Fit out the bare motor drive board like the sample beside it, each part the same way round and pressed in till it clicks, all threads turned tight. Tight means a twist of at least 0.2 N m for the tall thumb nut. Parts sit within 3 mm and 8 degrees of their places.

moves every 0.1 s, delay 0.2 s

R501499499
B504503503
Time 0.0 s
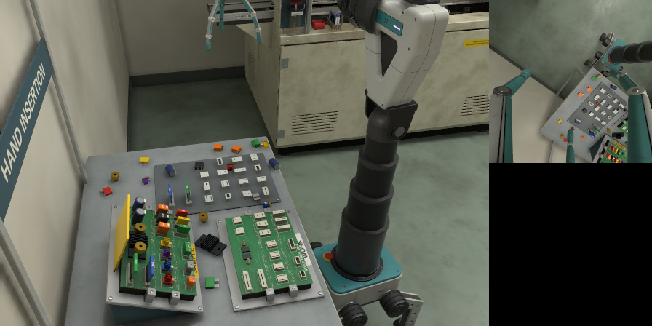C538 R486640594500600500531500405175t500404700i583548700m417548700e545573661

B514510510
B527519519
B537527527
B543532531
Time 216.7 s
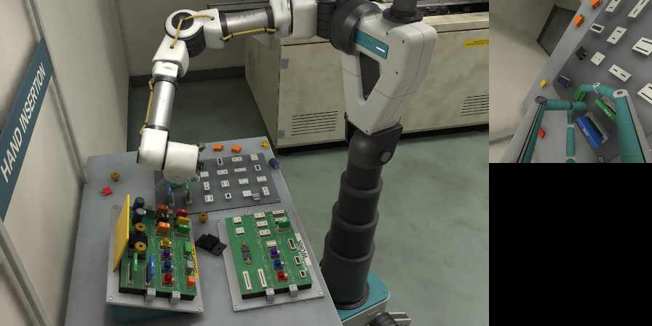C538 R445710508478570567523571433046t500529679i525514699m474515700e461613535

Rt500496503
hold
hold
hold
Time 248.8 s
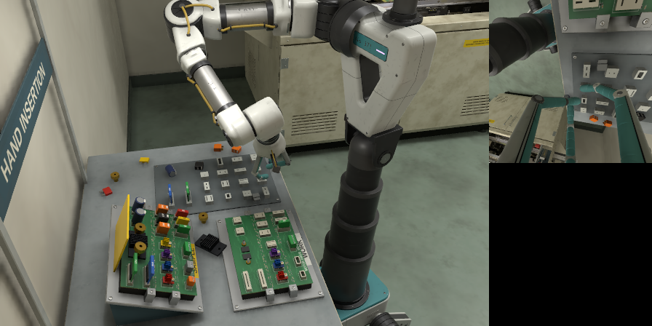C538 R519704508512588546404498529037t500517689i525515700m475514700e460606539

R502501530503466486500
R502501529503466486500
R502501529504466485500
R501501530504466484500e500498507
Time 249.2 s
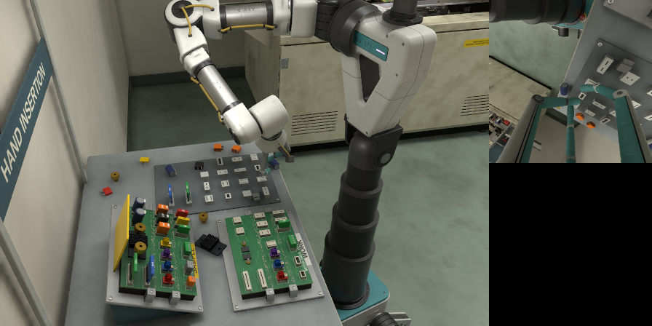C538 R518704518507586551401513491037t500517689i525515700m475514700e460607542

R501501530505467484500
R501501530505467483500
R502501530506467483500
R502501530506468482500
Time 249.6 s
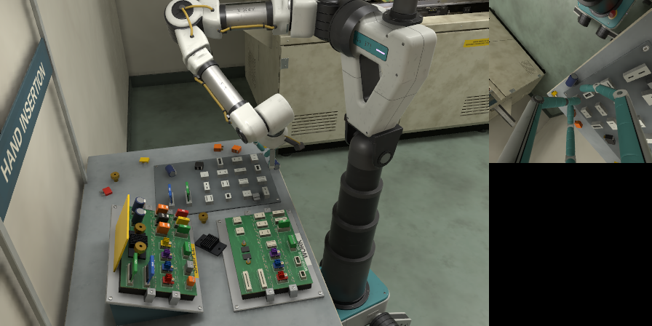C538 R517705528501583556415530457037t500517689i525515700m475514700e460608544

R501501530507468482500
R501501530507469481500
R501501530508469481500
R502501530508469480500
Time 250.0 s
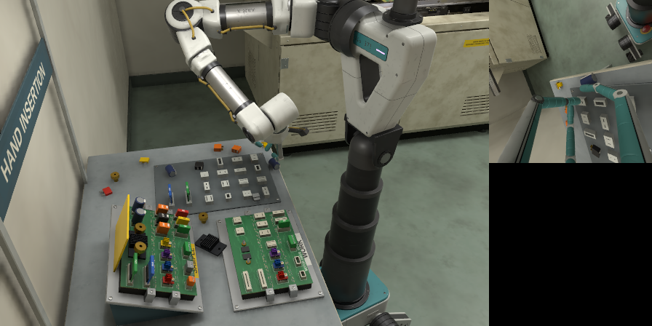C538 R517705538496579561443548434037t500517689i525515700m475514700e460608545

R501501529508470480500
R502501528509471480500
R501502527509473482500
R502505525508476483500
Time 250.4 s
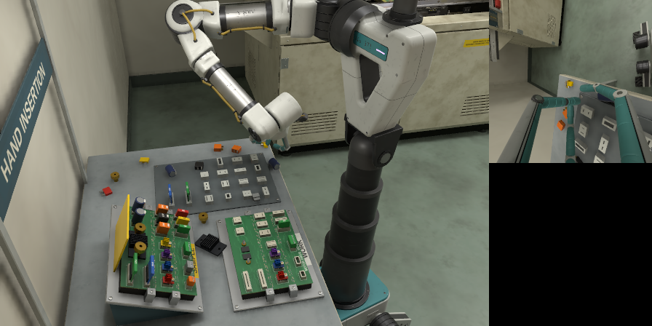C538 R517706548491575566480563425037t500517689i525515700m475514700e460609546

R501511521506481487500
R501520516
R500522510502495496500
R500516504
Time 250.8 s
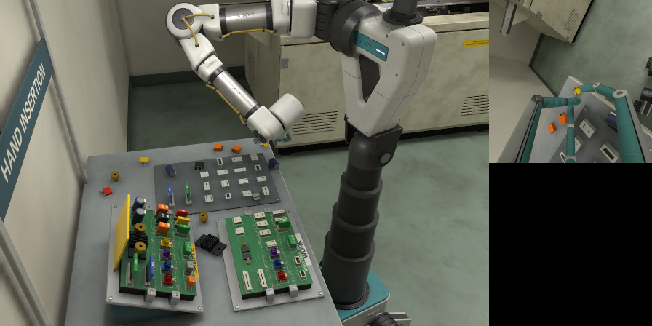C538 R516708556487571569511570430037t500517689i525515700m475514700e460611546

hold
R502502500
hold
hold
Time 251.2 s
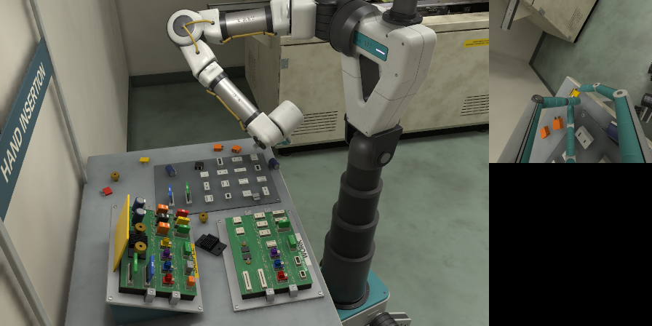C538 R516713558487570570514571431037t500517689i525515700m475514700e461615546

Rt500498501i490494500m510494500
hold
hold
hold
hold
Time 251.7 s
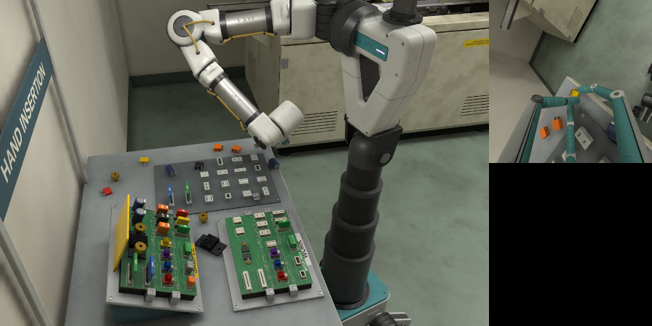C538 R516713558487571570514571431025t500516689i518510700m482510700e461616546

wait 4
R500504501500499500500
R500509503e501507508
R500513505500498500500e502513512
R500514506e503515514
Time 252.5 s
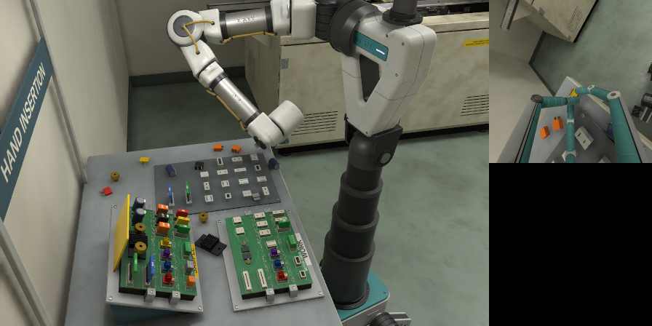C538 R516713558486571569514571431021t500515689i515509699m485509700e461616546

R500512505e503513513
R500509503
R501505502
hold
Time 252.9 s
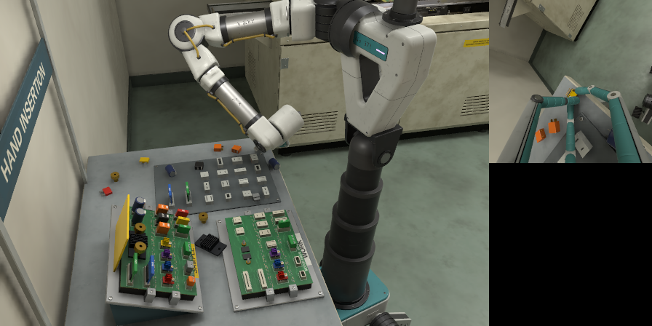C538 R515718560485571569515571431021t500515689i515509699m485509700e461620549

hold
hold
Ri497499501m503498500
hold
R501499499i497498500m504498500
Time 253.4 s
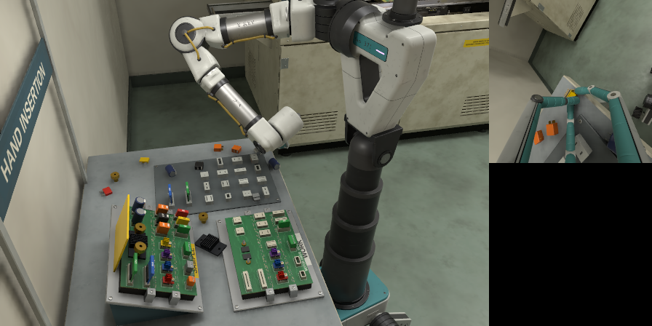C538 R515719561485571569515571431021t500515689i515509699m485509700e462621550

Ri496497499m504498500
Ri495497499m504498500
Rm505498499
Ri495499500m506498499
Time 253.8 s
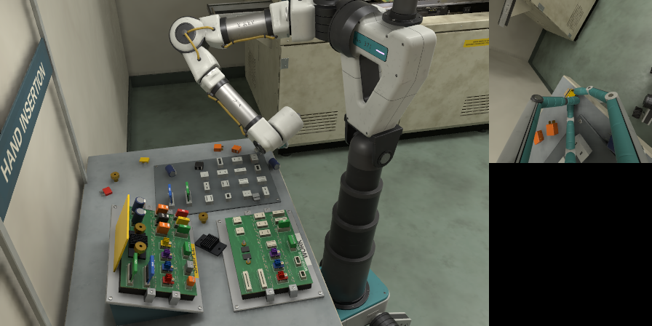C538 R515719561485571569515571431016t500515689i513507700m488506700e462621550

Ri494500499m507498498
Ri493500499m508498497
Ri491500498m509499497
hold
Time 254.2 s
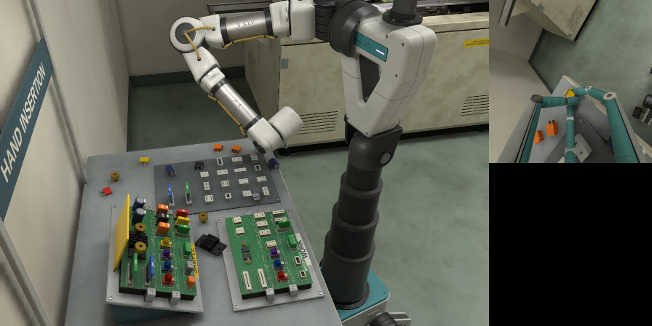C538 R515719561485571569515571431014t500515689i512506701m490505701e462621550

hold
R501495500
R501492500
R501488500
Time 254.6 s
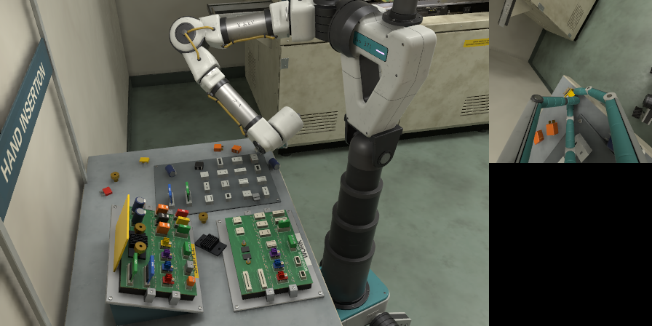C538 R515719561485571569515571431014t500515689i512507701m490505700e462621550

R502488499
R502490499
hold
hold
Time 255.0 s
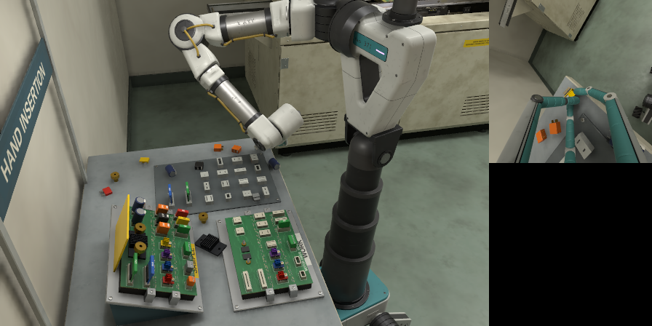C538 R515716561485571569515571431014t500515689i512507701m490505700e461619550

hold
R501499500
hold
hold
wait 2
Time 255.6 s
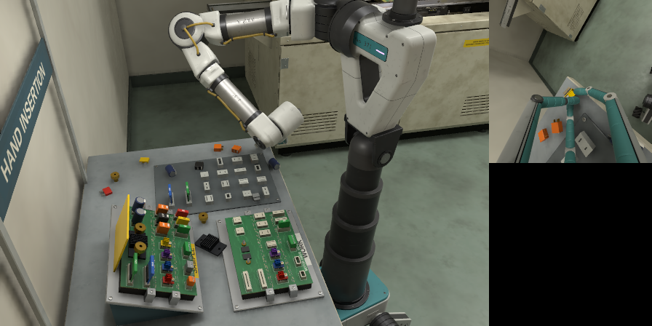C538 R515715561485571569515571431014t500515689i512507701m490505700e461619550

hold
R499486498498502502500
R495474495496505503500
R485473489490513505500
R477482484485520507500e511462571
R470491480482526508500e520472588
R467495479481529508500e528482587
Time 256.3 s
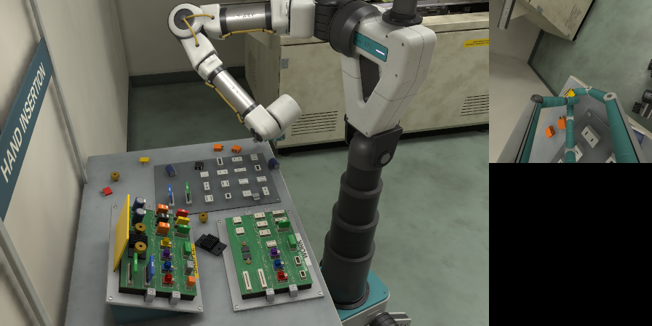C538 R513710559487573567510568427014t500515689i512507701m490505700e461612555

R465496478482531507500e533493585
R465496478483532505500e535499574
R465497478484533504500e533500562
R465497479485534503500
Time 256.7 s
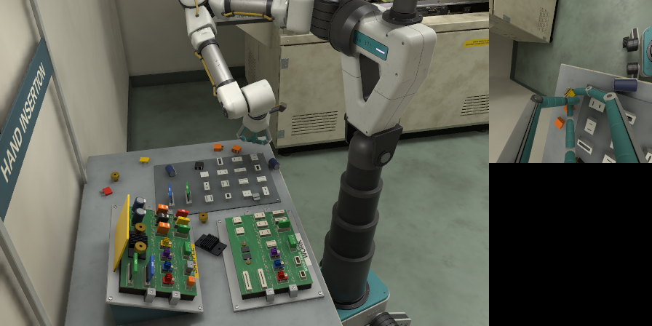C538 R504709552499585553481552417014t500515689i512507701m490505700e468605582

R465497478486535501500
R465497478488535499500
R465498478489535498500
R465498478490535496500
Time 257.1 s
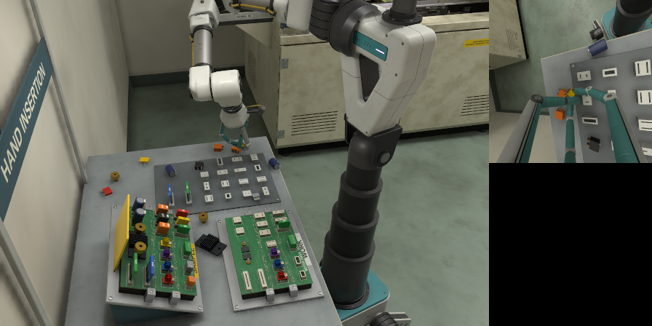C538 R494709544514593535449537422014t500515689i512507701m490505700e476605598

R465499479491536494500
R465499479492536493500
R465499478493535491500e501505501
R465499478494535490500e498506497
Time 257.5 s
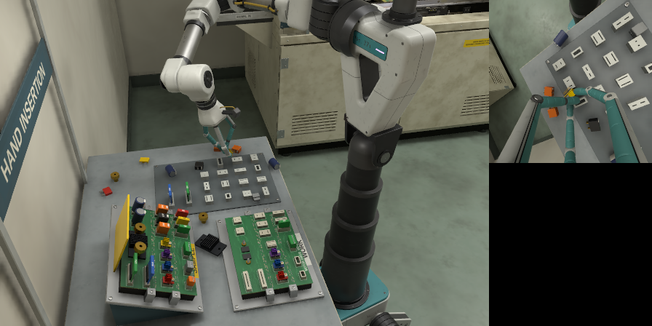C538 R483708535528594517424533444014t500515689i512507701m490505700e480606603

R465499478496534488500e494507492
R465500478497534486500e492510489
R466501478498533484500e491512487
R466501478499533483500e489515483
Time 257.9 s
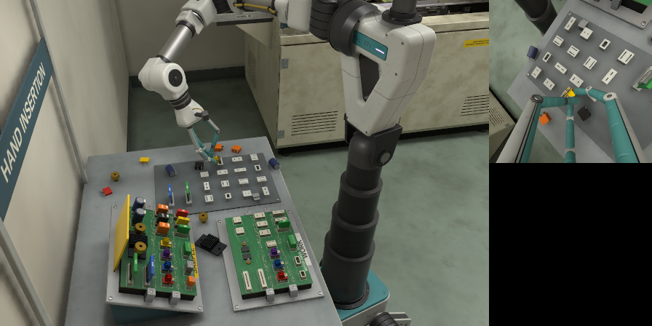C538 R473708527542591497412539474014t500515689i512507701m490505700e480608603

R467501478500532481500e487516479
R467502479501530481500
R471507481501525482500
R476514484501520485500
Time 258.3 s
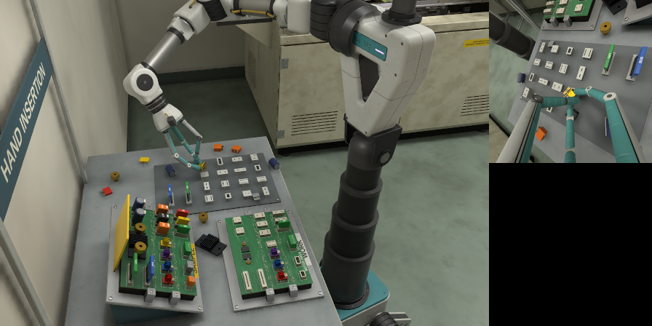C538 R463708519554581479417556506014t500515689i512507701m490505700e476612597

R486523489501513490500
R494527494
R499523498
R501514499500501500500
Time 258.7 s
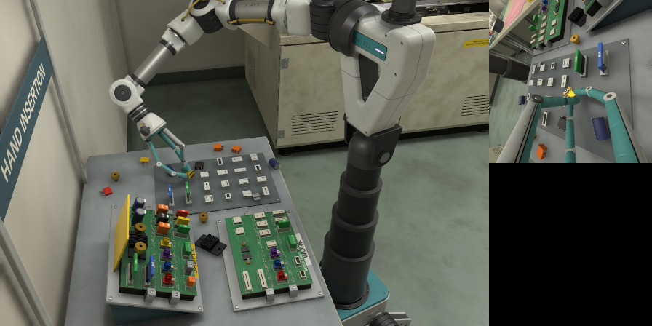C538 R455710513561572467432569524014t500515689i512507701m490505700e472618589

hold
hold
hold
hold
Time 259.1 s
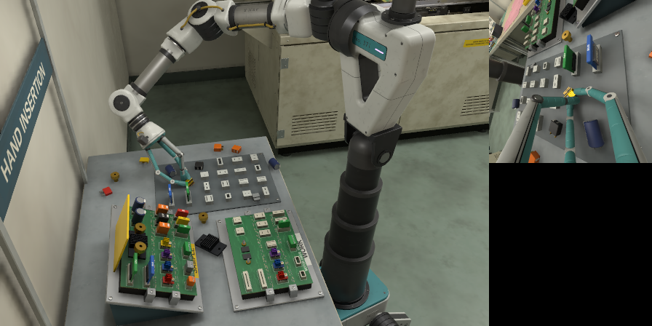C538 R454718512562570464435571527014t500515689i512507701m490505700e471622586

Ri504502500m497502499
hold
hold
Ri501501500m496503500
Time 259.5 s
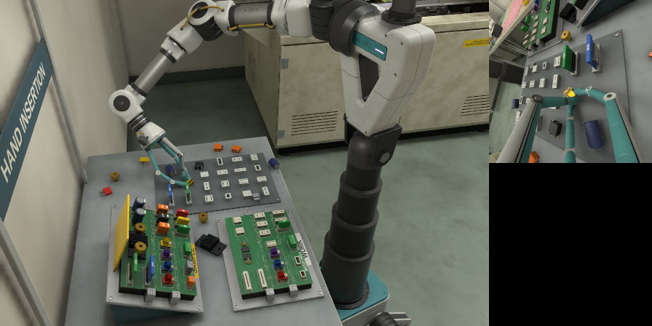C538 R454718512562570464435571527014t500515689i512507701m490505700e471622586

Ri500500499m496502501
Ri499500499m497502501
hold
hold
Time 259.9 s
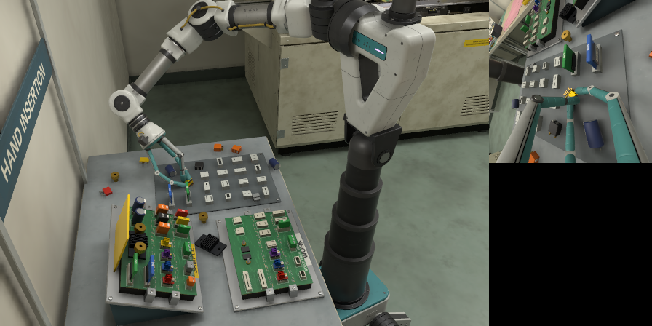C538 R454718512562570464435571527020t500515689i515509701m486507699e471622586

hold
R499493501500504497500
R496487503501507493500
R495483504501509491500i500500499
R495483503501508491500i501500499
R497488501m501500500
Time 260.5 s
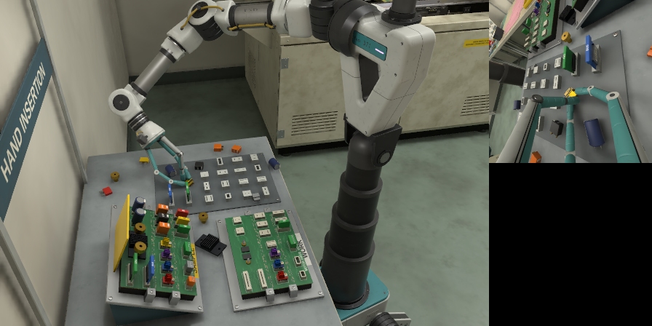C538 R453717512562569463436572528021t500515689i515509700m484509700e472622587

hold
R501496500
hold
hold
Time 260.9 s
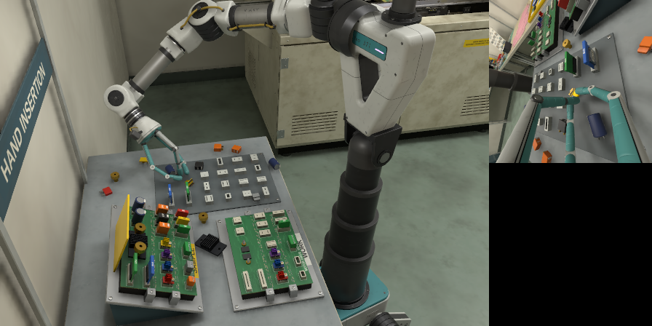C538 R452712513565564459446577534021t500515689i515509699m485509700e472623587

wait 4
R503504498
R504508497500499500500
R506512496500498500500
R506513495
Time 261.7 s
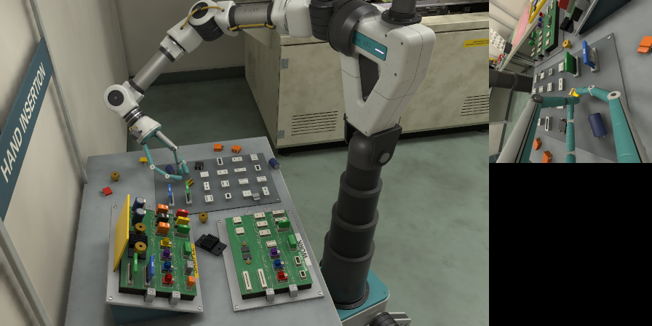C538 R452712513565564459446577534021t500515689i515509699m485508700e472623587

R506512496
R505509497
hold
hold
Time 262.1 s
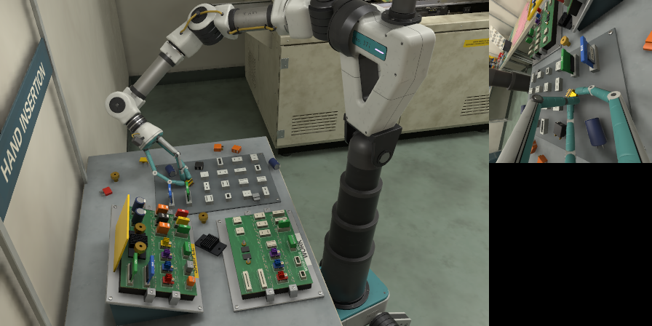C538 R453717512566564460445577533021t500515689i515509699m485508700e471625585

hold
hold
Ri497498501m503498500
hold
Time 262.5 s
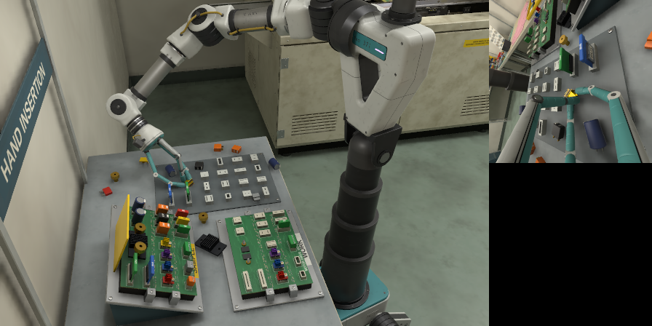C538 R454718511566564460445577533021t500515689i515509699m485508700e471626584

Rm504498500
Ri496497500m504498500
Ri495497499m504498500
Rm504498500
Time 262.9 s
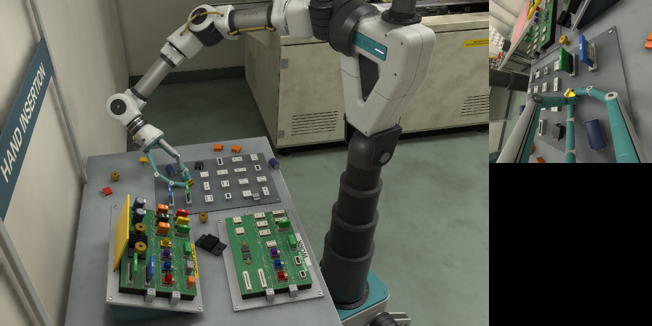C538 R454718511566564460445577533017t500515689i513508700m488507700e471626584

Ri493497498m506498499
Ri492498498m507498498
Rm509499498
Ri491500497m509500497
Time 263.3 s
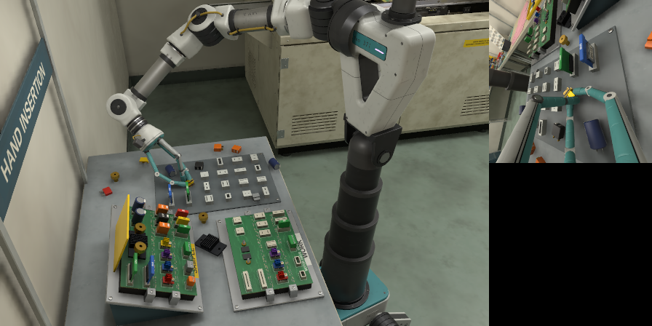C538 R454718511566564460445577533014t500515689i512505700m489505701e471626584

Rm510501497
hold
hold
R501495499e497496497
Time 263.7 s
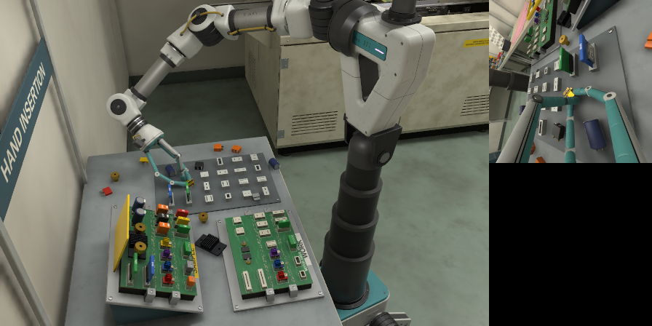C538 R454718511566564460445577533014t500515689i511506700m490506701e471626584

R501491499e498494499
R501487499e499493501
R501486500
R502490500
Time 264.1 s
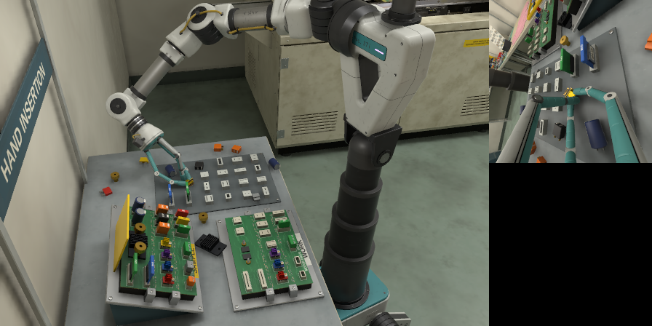C538 R454717511566564460445577533014t500515689i512506700m490506701e471625584

hold
hold
hold
hold
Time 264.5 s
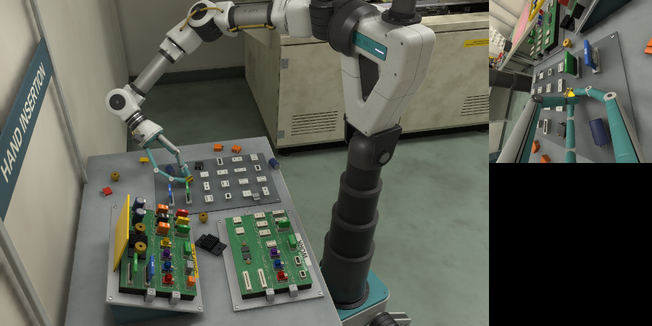C538 R454714511566564460445577533014t500515689i512506700m490506701e471623585

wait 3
R501485501503500501500
R501474504507501502500
R501473508516503504500
R502482513524505507500
R501491516530507509500
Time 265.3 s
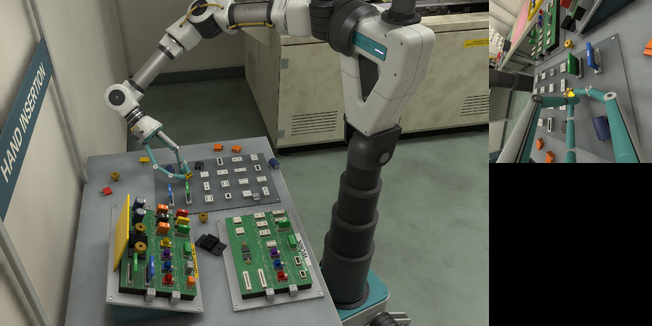C538 R453711512565565461445576535014t500515689i512506700m490506701e471621587

R500495517533508510500
R501496517534508511500
R501497517534509512500
R501497517533509514500e495482491
